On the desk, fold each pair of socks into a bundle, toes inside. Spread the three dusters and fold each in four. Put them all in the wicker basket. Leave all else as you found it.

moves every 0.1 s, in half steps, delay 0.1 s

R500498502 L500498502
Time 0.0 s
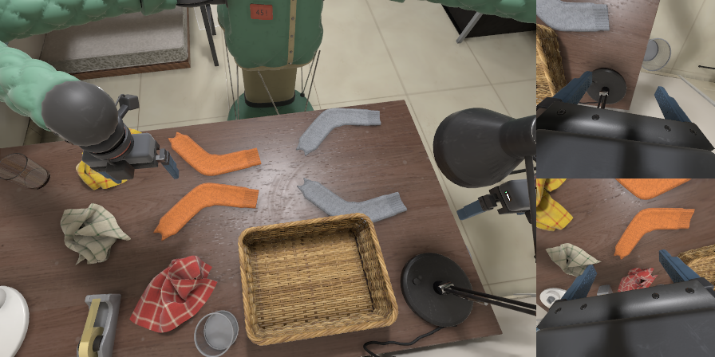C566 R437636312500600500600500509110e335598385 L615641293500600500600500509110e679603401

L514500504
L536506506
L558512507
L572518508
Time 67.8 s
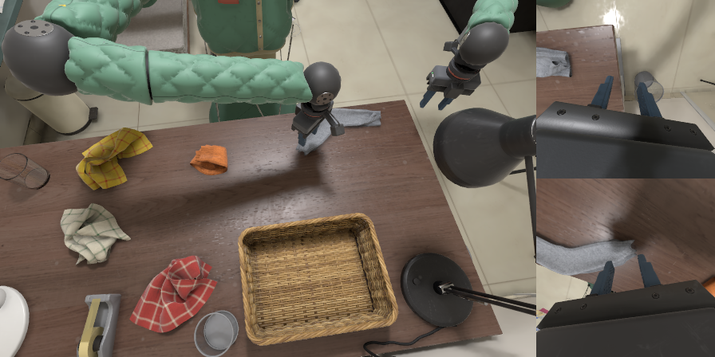C566 R529674359500600500434500425042e407589348 L622671384500600500598500483043e673621499

R500530500
R500534500
R498534500
R498534500
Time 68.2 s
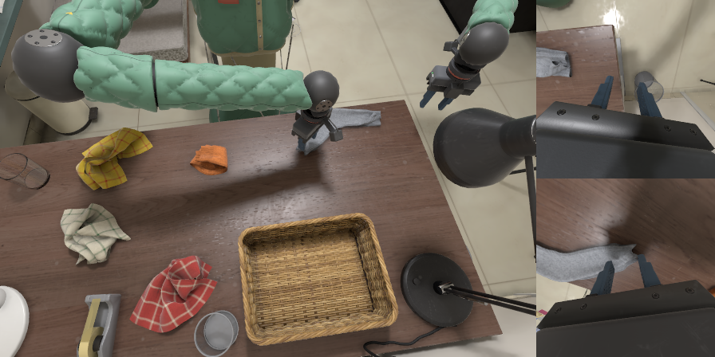C566 R529681359499600500434500425042e408593347 L622671384500600500598500483043e673621499

R500532502
R500526502
R498518502
R498508502
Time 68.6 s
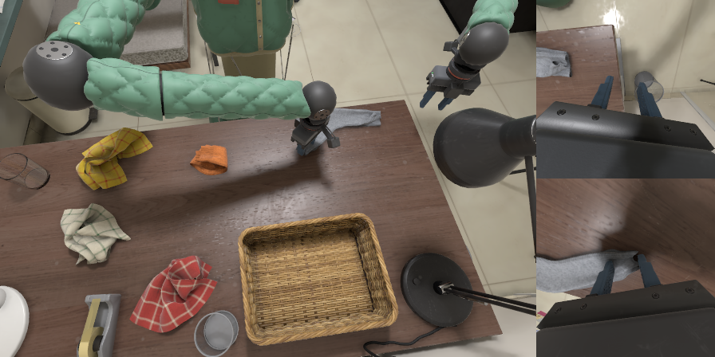C566 R529688359500600500434500425042e409597346 L622671384500600500598500483043e673621499

hold
hold
hold
hold
R500504502498500500492
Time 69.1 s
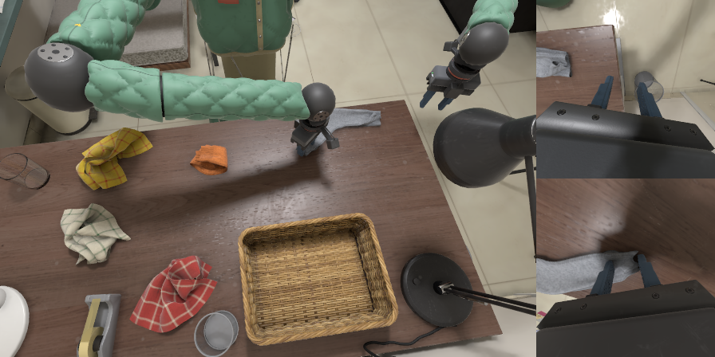C566 R529688359500600501434500425042e408597346 L622671384500600500598500483043e673621499

R500504504498500500490
R499504506498500502490
R499504506500500502490
R502504504
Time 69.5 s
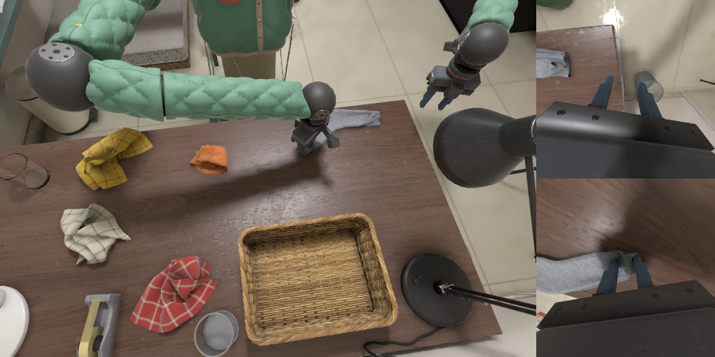C566 R530688359500600500434500425022e409597346 L622671384500600500598500483043e673621499

R500504504500500500490
R501504506498500500490e514500500
R499504506498500502496
R501504506
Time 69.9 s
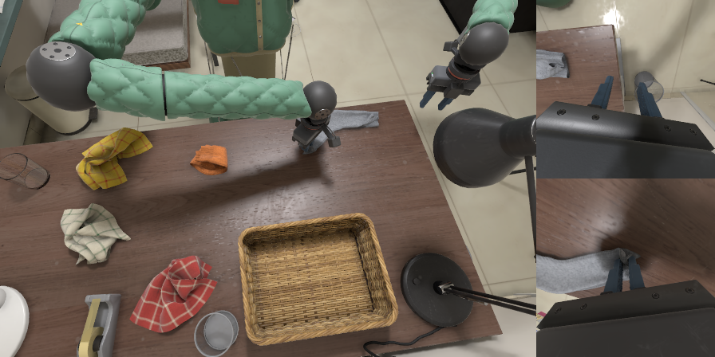C566 R531688360500600500434500425007e410596346 L622671384500600500598500483043e673621499

R501504506500500500495
hold
R500504504
hold
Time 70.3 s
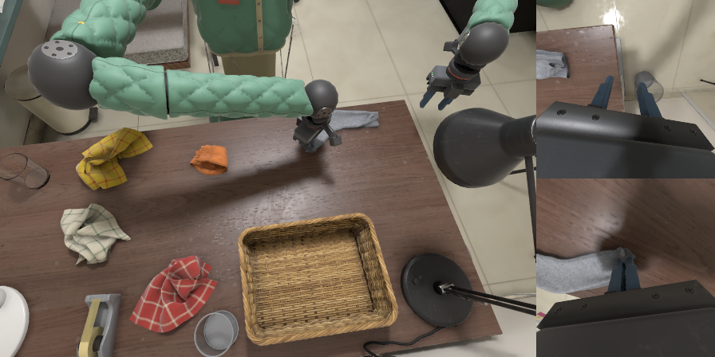C566 R531688360500600500434500425004e411596346 L622671384500600500598500483043e673621499

R500504504
hold
hold
R499496506
R501486508
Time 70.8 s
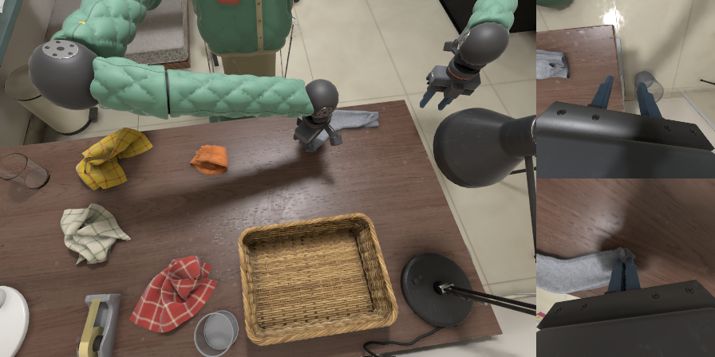C566 R531687361500600500434500425004e411595346 L622671384500600500598500483043e673621499

R505474511
R507464511
R510462515
R512462519
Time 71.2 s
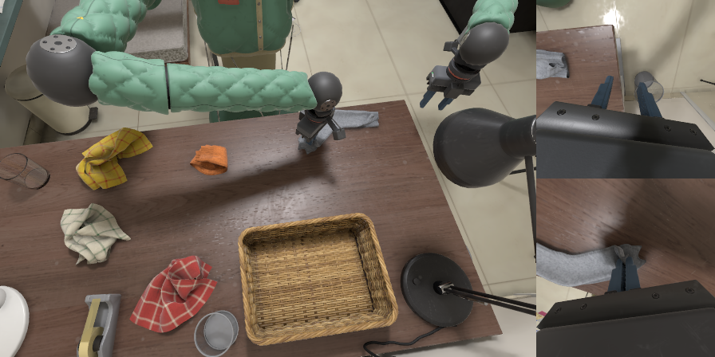C566 R533681363500600500434500425004e412592347 L622671384500600500598500483043e673621499

R516464522500502500500
R519466524500504500500
R521472527500506500500
R521476529500508500500
